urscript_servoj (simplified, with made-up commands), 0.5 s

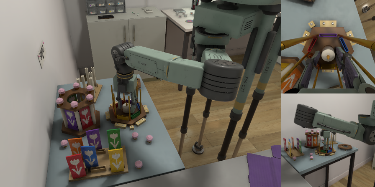R joints -42 105 87 132 77 83 58, 549 -150 47, 0 0 -100, -55 84 0, 48. Torso joints 618. Base. Camera 958 420 617, -53 -61 -59, -76 66 -1
servoj([-0.7361, 1.8272, 1.5114, 2.2961, 1.3420, 1.4450, 1.0064])
rq_move(154)
set_torso([0.618])
set_base([0.000, 0.000, 0.0000])

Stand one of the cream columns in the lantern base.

servoj([-0.7481, 1.8611, 1.4297, 2.2760, 1.2625, 1.4875, 1.0240])
